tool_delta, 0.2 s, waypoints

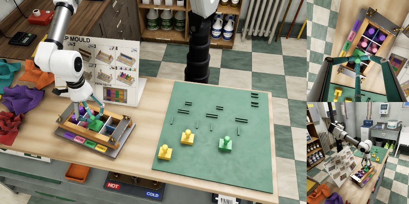R -293 793 596, 1 100 1, 45 -2 89, 16, tips 0 -15 198, 12 7 198, -12 7 198. Base. Camera 914, -5 76 64, 100 6 0

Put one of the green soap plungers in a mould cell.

R500499503500500499485t500518494i474485488m527485488 B500500500
